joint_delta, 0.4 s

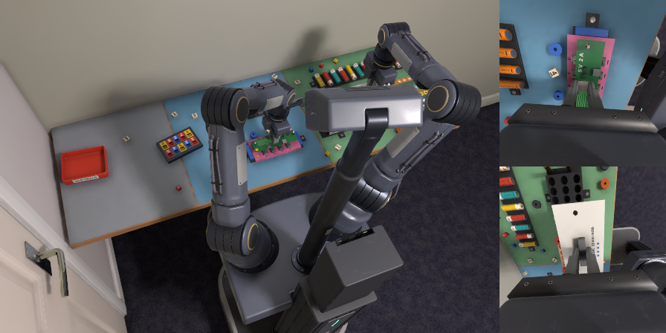R joints 45 3 31 97 -22 77 -100, 372 -382 197, 0 0 -100, -100 0 0, 13. L joints -36 44 6 97 -24 55 -33, 389 -63 53, 0 0 -100, -100 0 0, 18. Torso joints 429. Base. Camera -326 335 1202, 47 -21 -86, -35 -94 4

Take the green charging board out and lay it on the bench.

R500500500500500500500488 L498491503494504516498492 B500500500
